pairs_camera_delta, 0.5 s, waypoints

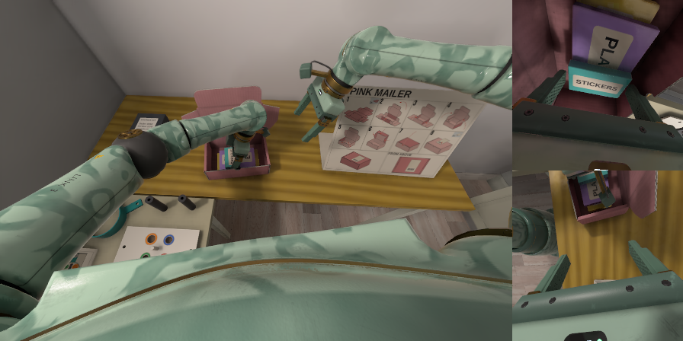R 139 -139 512, -37 47 80, -10 -88 47, 97. L -89 -57 650, -37 48 80, 12 87 -47, 99. Base. Head -8 62. Camera 1377, 0 -47 -88

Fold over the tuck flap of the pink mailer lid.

R: position x=+0 y=+0 z=+0 | L: position x=+15 y=-39 z=-78 rotation rx=+0.9 ry=+1.5 rz=-0.4 | base forward=+0 left=+0 turn_left=+0.0
